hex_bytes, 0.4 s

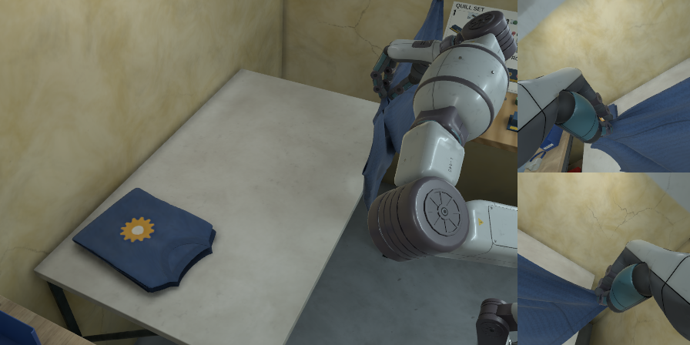R 550 651 1572, -28 95 15, -85 -32 42, 0, tips 20 49 153, 30 58 153, 6 63 153. L 290 650 1031, -28 95 15, 85 32 -42, 0, tips 22 -42 154, 31 -62 155, 6 -61 154. Base. Camera 1989, -1 66 75, 100 1 0

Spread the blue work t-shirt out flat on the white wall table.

8008008007F1802801FFF800800800800800800800800800800800800800800800FFF80080080080080080080080080079E8007FC
